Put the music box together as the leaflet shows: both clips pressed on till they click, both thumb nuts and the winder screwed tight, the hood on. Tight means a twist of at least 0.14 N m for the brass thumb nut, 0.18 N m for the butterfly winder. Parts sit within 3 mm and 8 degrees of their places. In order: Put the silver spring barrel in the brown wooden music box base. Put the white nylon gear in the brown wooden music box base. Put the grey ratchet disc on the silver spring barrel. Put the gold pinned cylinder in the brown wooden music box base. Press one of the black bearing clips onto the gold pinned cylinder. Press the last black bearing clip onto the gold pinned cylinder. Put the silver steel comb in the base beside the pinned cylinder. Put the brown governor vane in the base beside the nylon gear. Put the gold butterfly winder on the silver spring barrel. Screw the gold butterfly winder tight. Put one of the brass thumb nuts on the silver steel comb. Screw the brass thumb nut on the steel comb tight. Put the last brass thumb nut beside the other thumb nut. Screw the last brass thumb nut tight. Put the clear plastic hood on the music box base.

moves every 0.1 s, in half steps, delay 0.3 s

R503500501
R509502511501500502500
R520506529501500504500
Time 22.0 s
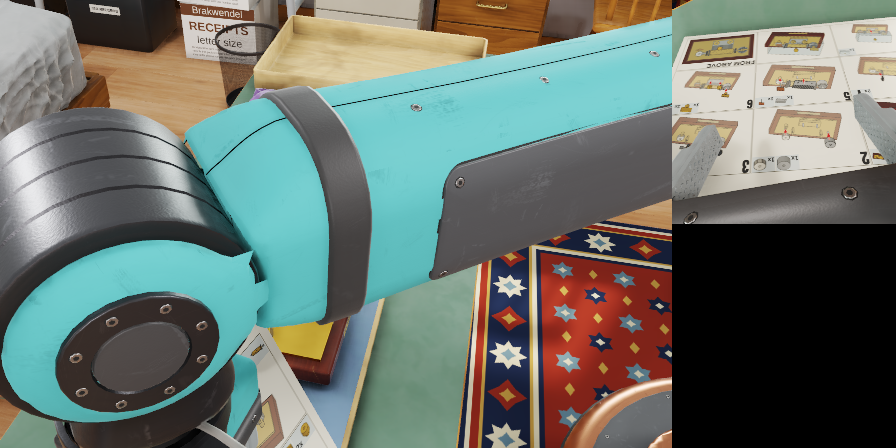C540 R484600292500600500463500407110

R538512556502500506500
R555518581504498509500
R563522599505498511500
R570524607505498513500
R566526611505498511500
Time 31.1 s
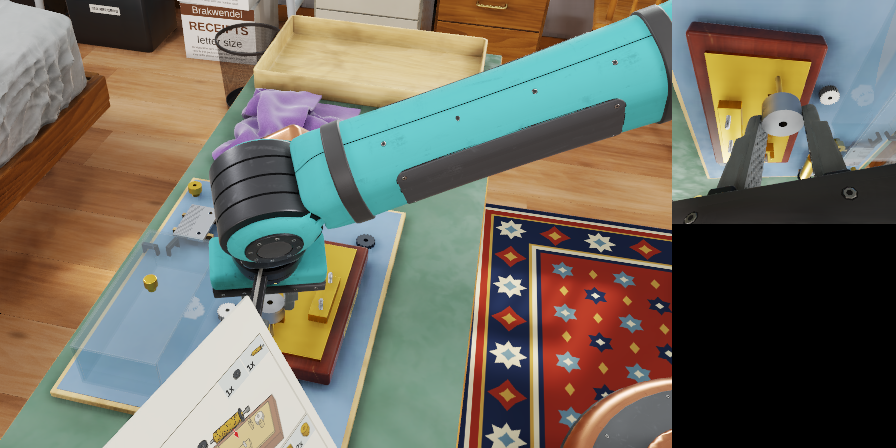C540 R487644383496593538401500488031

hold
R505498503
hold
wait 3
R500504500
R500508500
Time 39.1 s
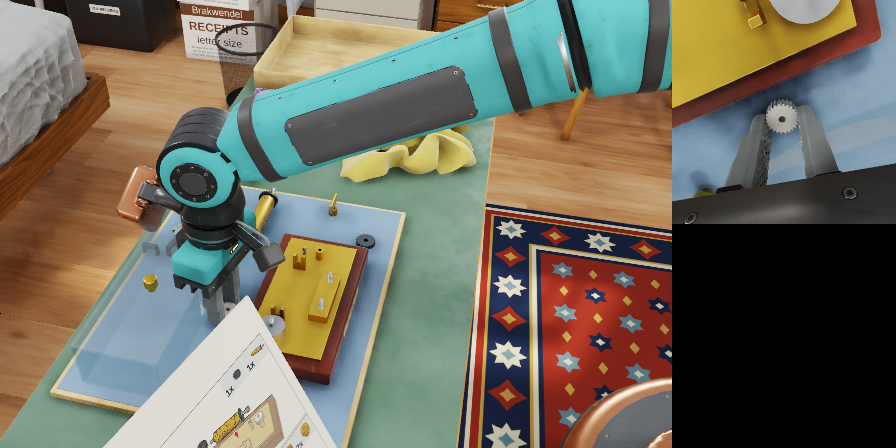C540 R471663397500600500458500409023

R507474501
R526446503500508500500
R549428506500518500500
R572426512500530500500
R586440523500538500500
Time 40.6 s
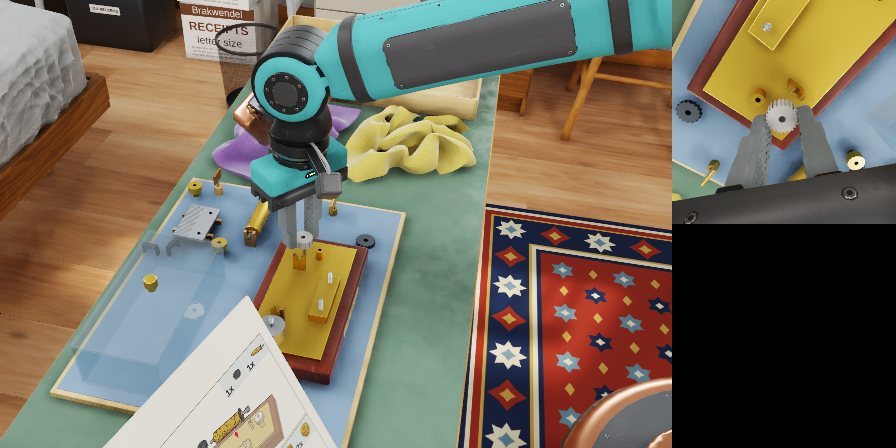C540 R495649416500600500420500440023

hold
hold
hold
R501502498
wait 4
R502504501
R502508501
R502510501
R500510500
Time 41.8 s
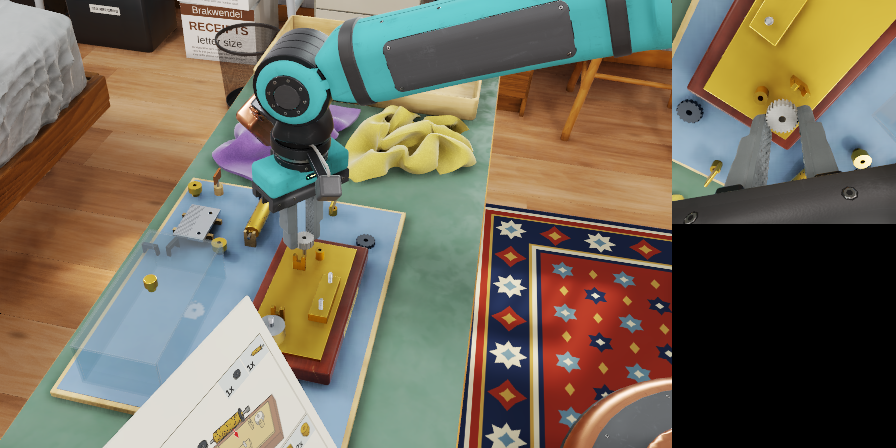C540 R495650417500600500419500441023

R500508500
R501508498
R503510500
R503512500
R502514501
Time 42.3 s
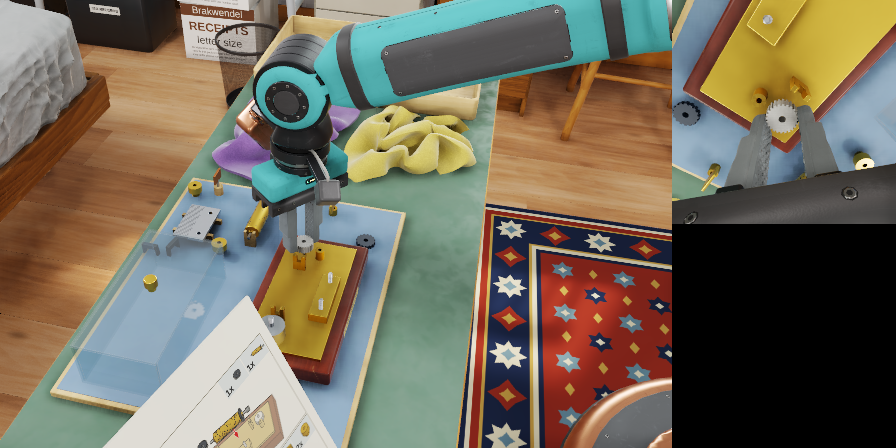C540 R495652417500600500419500441023

R502514501
R503514500
R501514498
hold
hold
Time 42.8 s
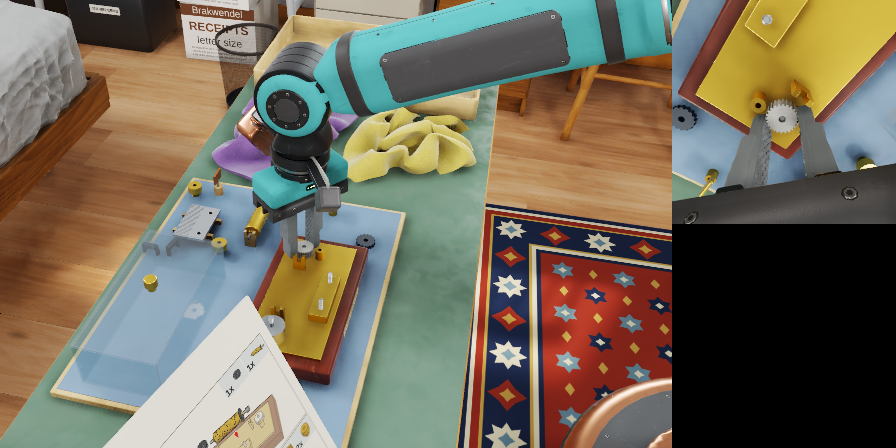C540 R495655417500600500419500441023

hold
R502502501500500500510
hold
hold
hold
R501498498
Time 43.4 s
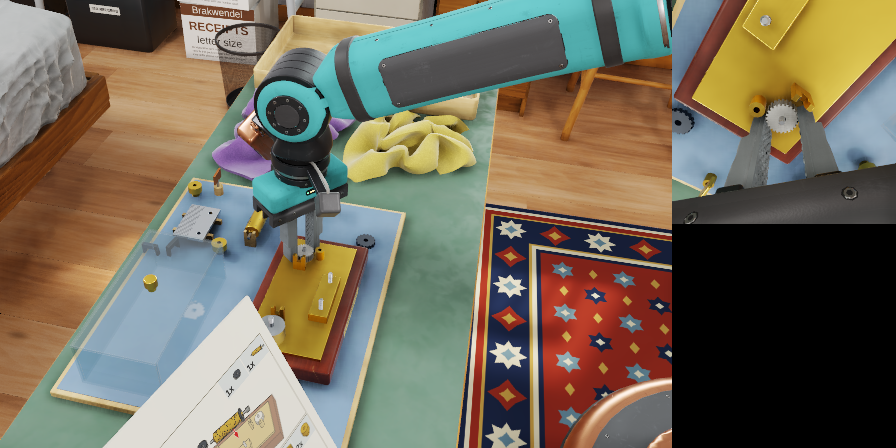C540 R495656417500600500419500441027

R501490498
R503480502500502500500
R509478519506508505500
R513480537515516511500
R519486547521522515500
R523492550525526516500
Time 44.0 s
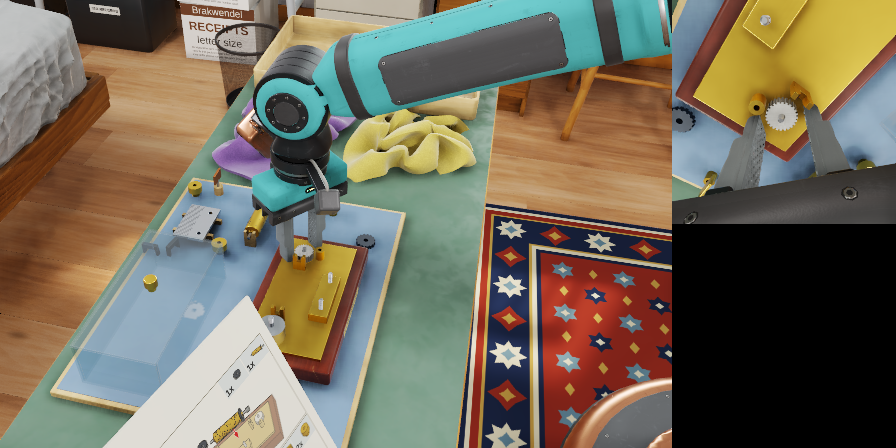C540 R495654417500600500419500441033

R527498546528528515500
R531500540528528515500
R537500532530526513500
R541502523530526512500
R548504513531526510500
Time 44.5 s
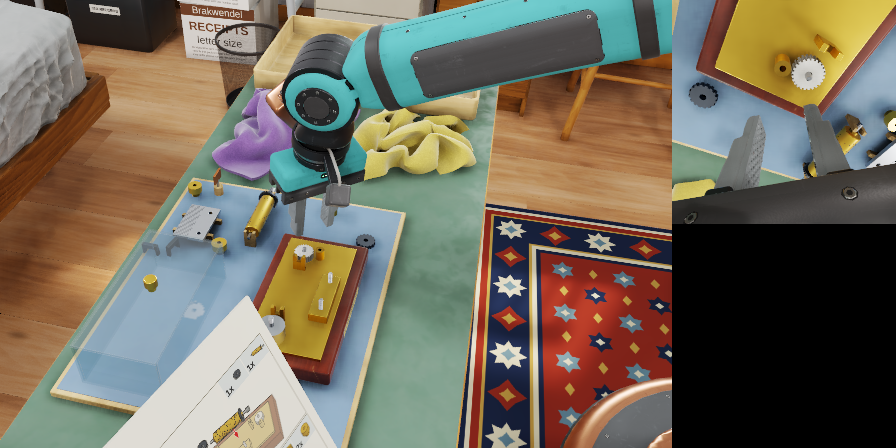C540 R499651426492598516411500455033

R552506506531528510500
R556508499530526507500
R554512494528524505500
R546516494522520502500
R532516495516514501500
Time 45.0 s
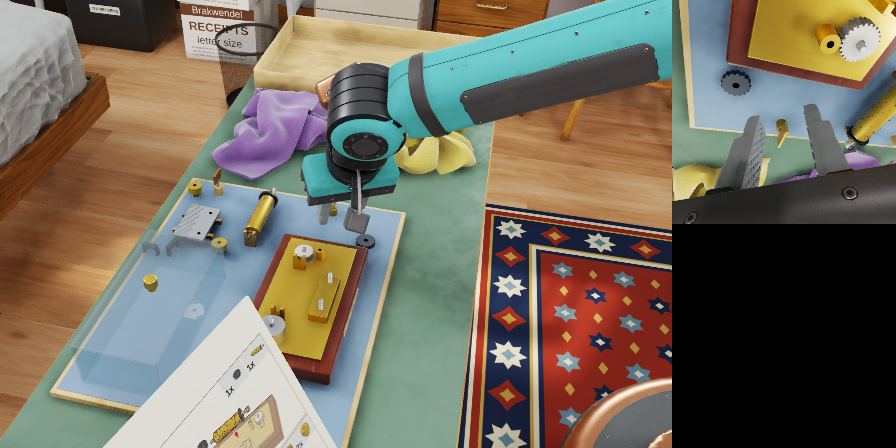C540 R508652432489591540403499475033

R518512498
hold
hold
hold
R502512501
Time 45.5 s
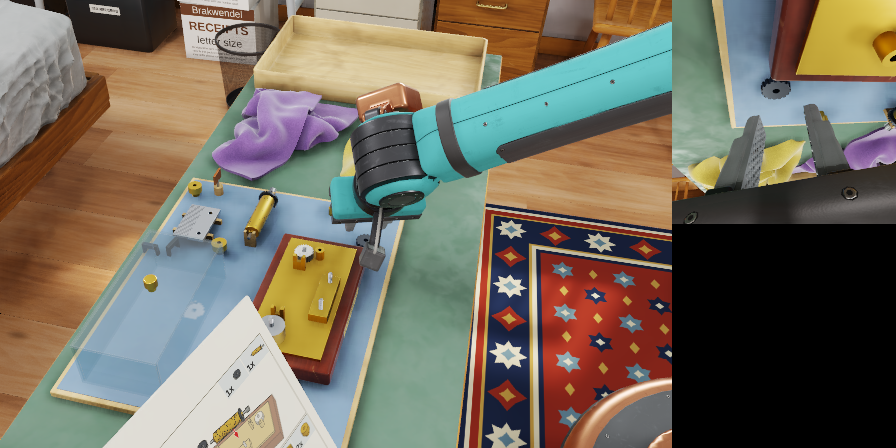C540 R517654431493583555401499488033

R502524506500502500500
R502534508
R501534510
R502530508
R502522506
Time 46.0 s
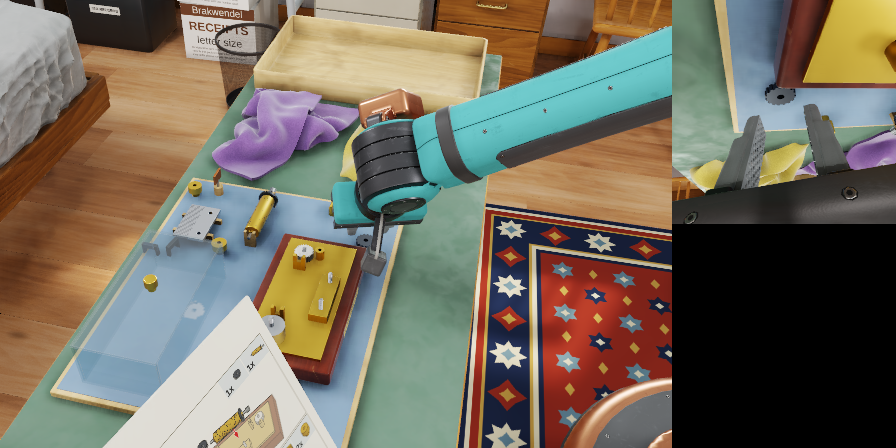C540 R517657431494583555401500489033

hold
hold
hold
R502502499500500500487
hold
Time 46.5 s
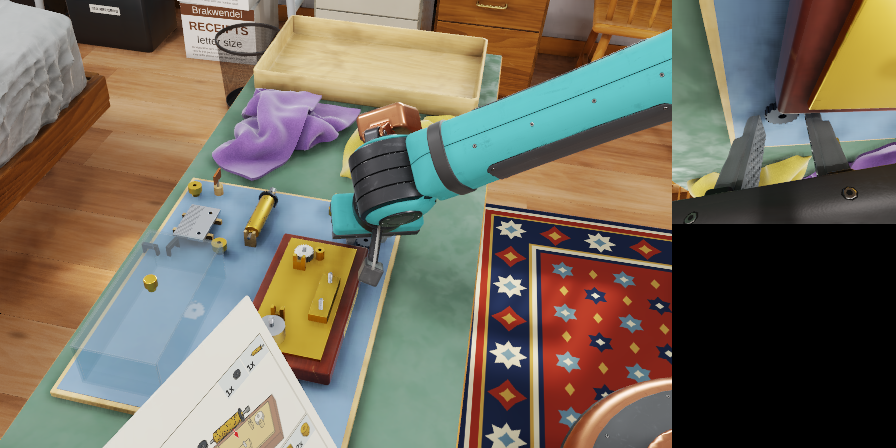C540 R517662433494583555401500489033

hold
hold
R502502499500500500494
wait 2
R502488499
R498474494500498500500
R484448473500492500500
R469432446500484500500
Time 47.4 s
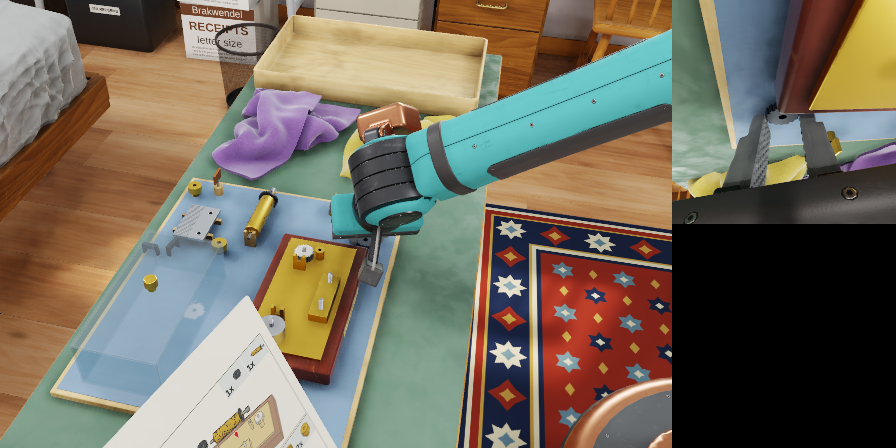C540 R517662432494583555401500489025

R452432419500476500500
R443444404500470500500
R437462396500468500500
R434472392500466500500
R431480388498466502500
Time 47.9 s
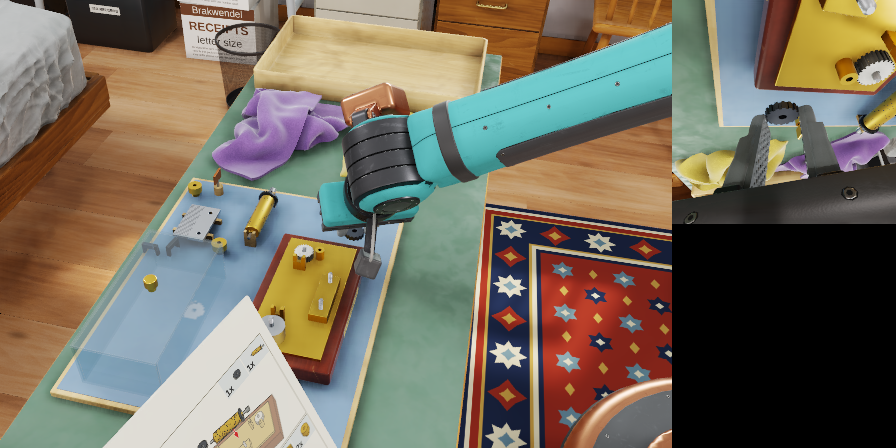C540 R511650422489583555402501479025

R431488387498464502500
R433494389498464502500
R438498396498466500500
R450504415498474502500
R464506437498480502500
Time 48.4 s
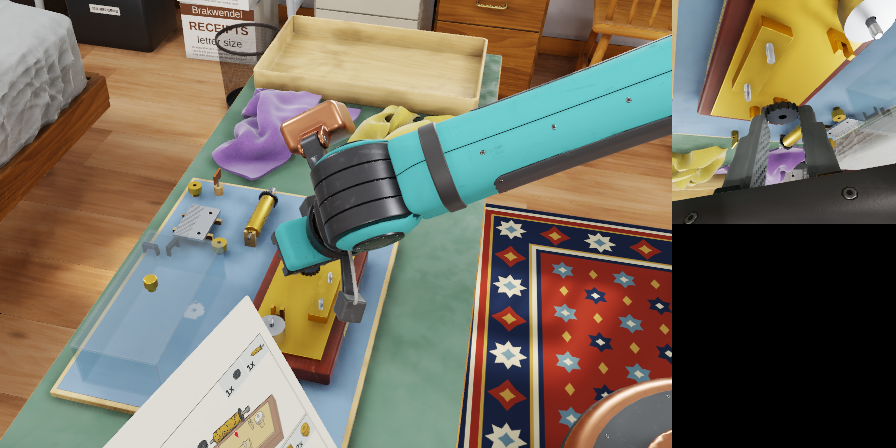C540 R496644398475583550411501455025

R481508465
hold
hold
hold
hold
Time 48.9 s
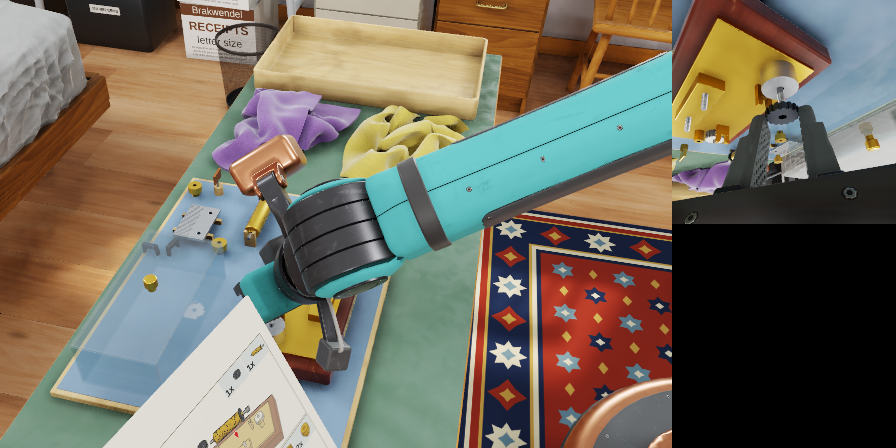C540 R487645383467583545420500441025

R502504501
R502508501
R502510501
R502510501
R502508501
R502508501
R504510501
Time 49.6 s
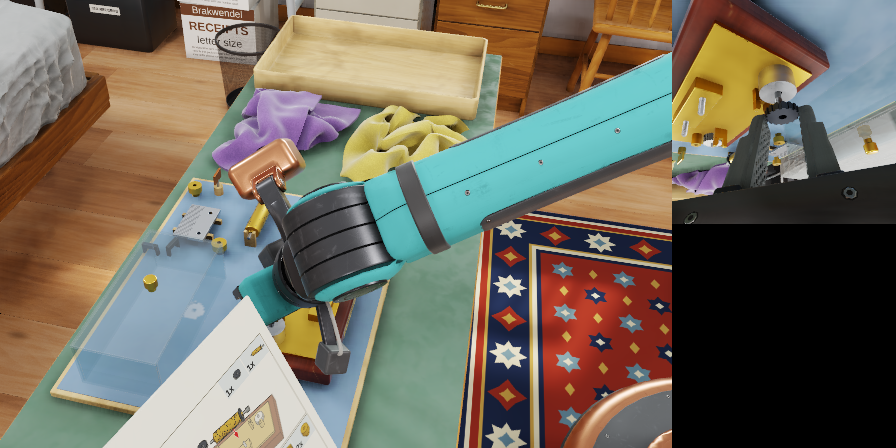C540 R487646383467583544420500440025

R504514501
R504518501
R500516500
R502510501
R502510501
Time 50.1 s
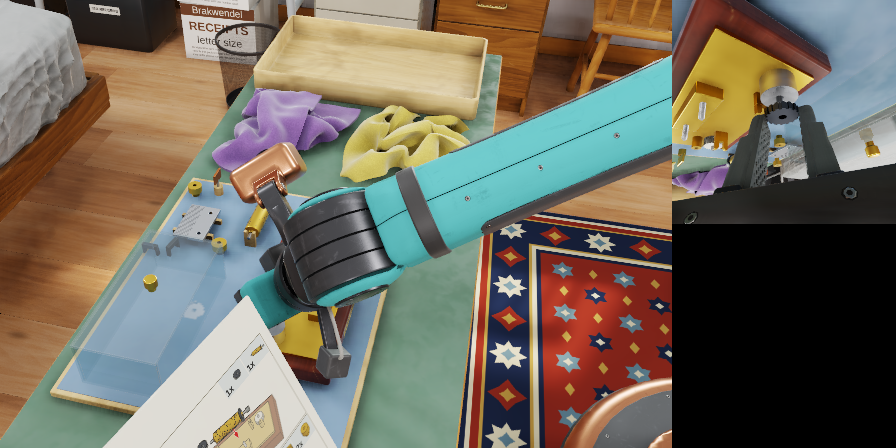C540 R487647383467583545420500440025

hold
hold
hold
R502502501500500500511
hold
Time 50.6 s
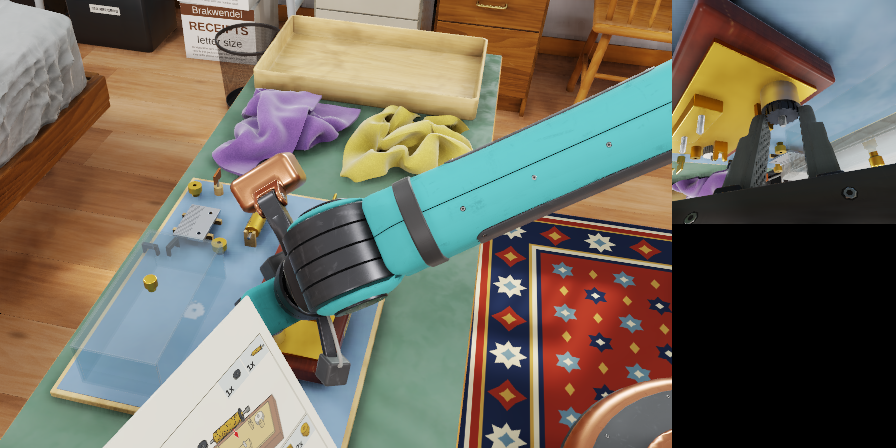C540 R487650383467583545420500440025

hold
hold
R502496501
R502488501
R500480515498504501500
R498472537493514502500
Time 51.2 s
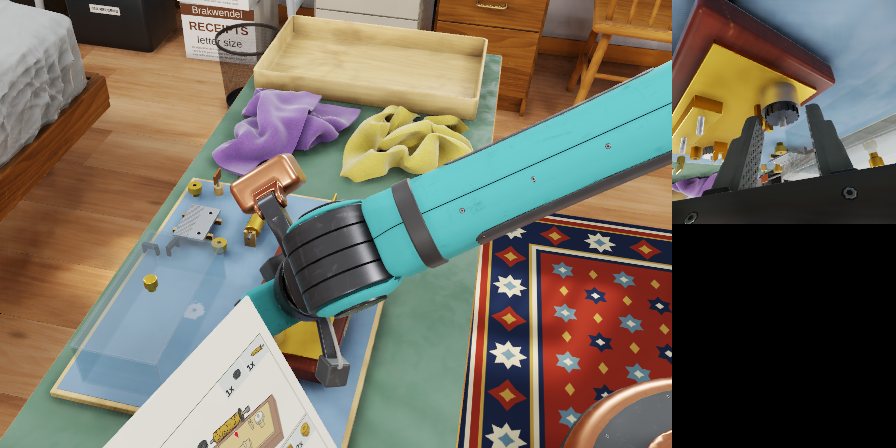C540 R487650383467583545420500440036

R496474563487526503500
R493480581483534504500
R492488588481538504500
R493492592481538505500
R493496592481540506500
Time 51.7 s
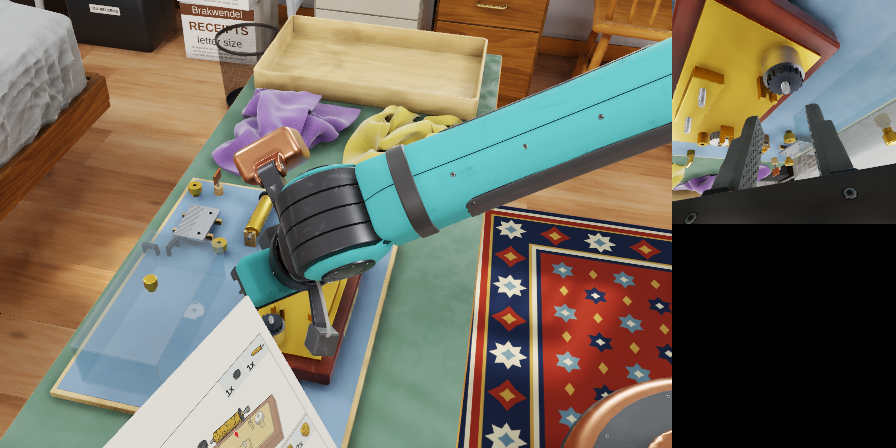C540 R486645392471586543413495451036

R493498594481540509500
R491502594484540509500
R492506594484538510500
R492510595485538513500
R493512595485538514500
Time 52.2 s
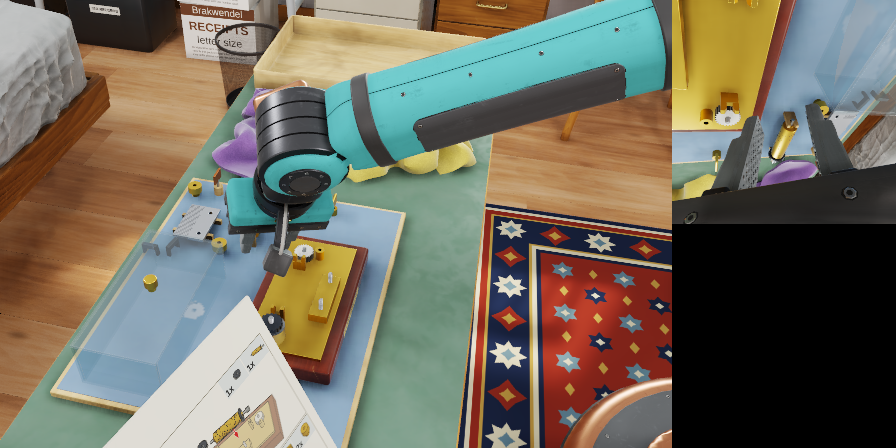C540 R484644410478590537403486478036

R493520594486538514500
R491526592487536515500
R492532579489530513500
R497536558493522511500
R499532532
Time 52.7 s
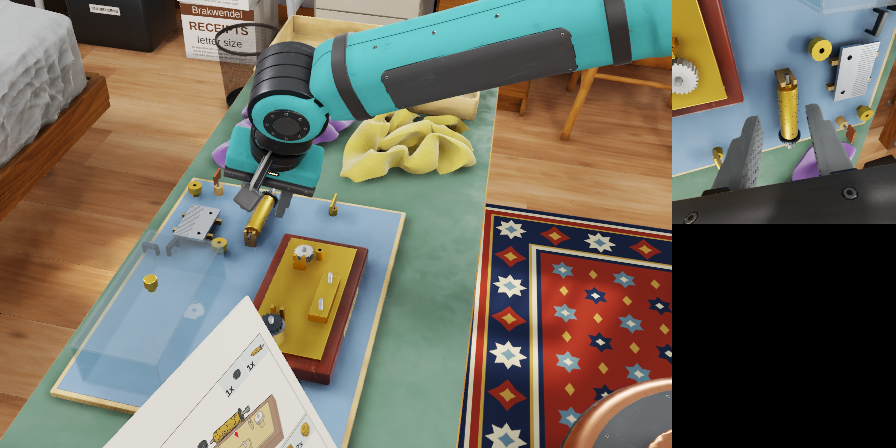C540 R481647431480593532403476509036

R501518513499506503500
R501506504
hold
hold
R503512501
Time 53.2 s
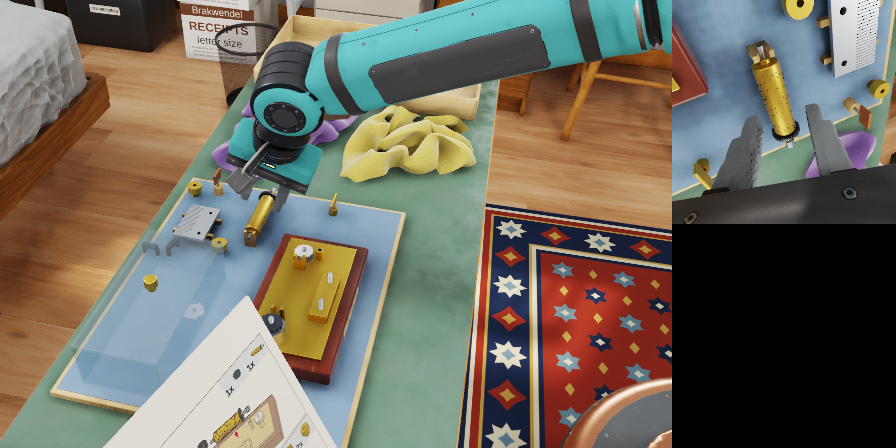C540 R480653441478593530407471523036

R503524501
R502534504
R498534505
R495528504
R497522503
R498512501
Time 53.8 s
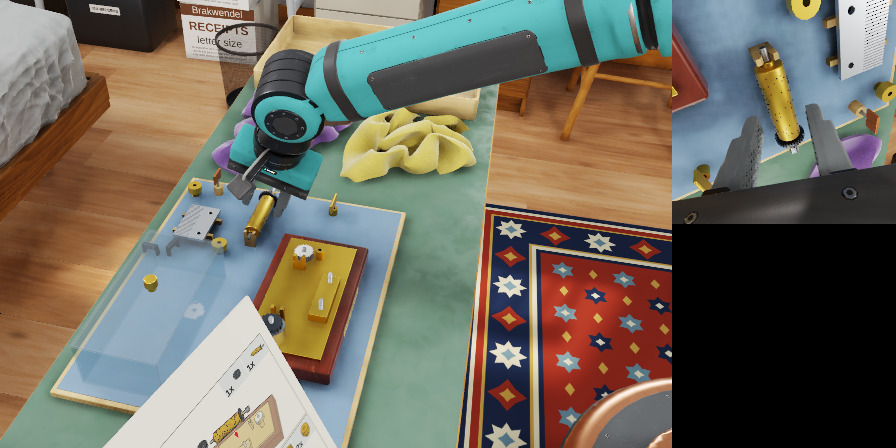C540 R481656441479593530407471523036

hold
hold
R502500499503500501476
hold
hold
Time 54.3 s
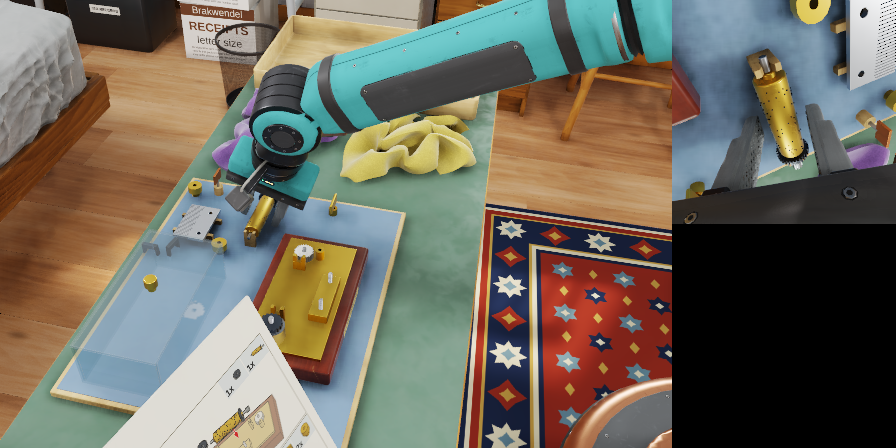C540 R480661442479593530407471523036

R503500501500500500500
hold
hold
R502500499
hold
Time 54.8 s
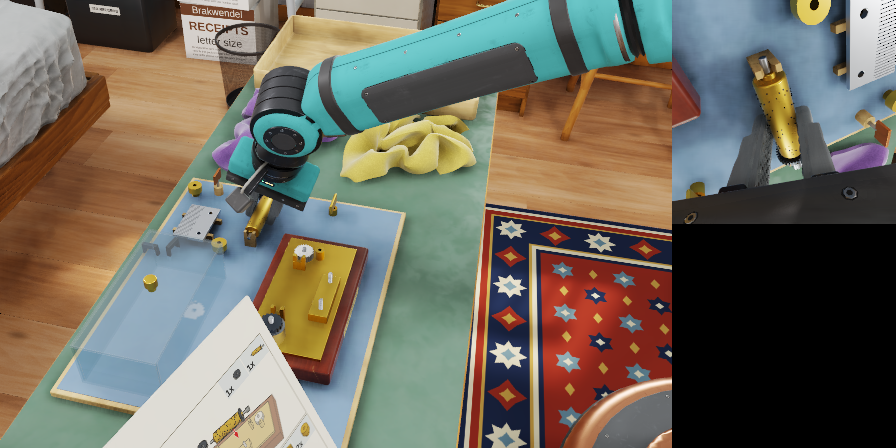C540 R480661442478593531407471523021

hold
R502486499
R502470499
R503448492
R506434482
R513422458
R521420431
R530434405
